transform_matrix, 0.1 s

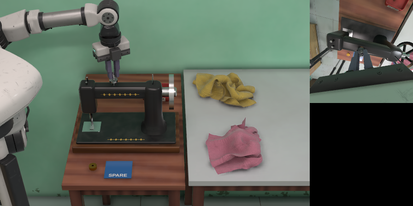R 700 0 264, 0 0 -100, 87 -49 0, 13. Camera -379 -927 1212, 65 46 -60, 56 -83 -2
matrix: 0.493 0.870 -0.004 0.700 0.870 -0.493 -0.004 0.000 -0.006 -0.002 -1.000 0.264; gripper: 0.013

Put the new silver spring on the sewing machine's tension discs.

matrix: 0.493 0.870 -0.003 0.700 0.870 -0.493 -0.004 -0.001 -0.005 -0.001 -1.000 0.261; gripper: 0.010
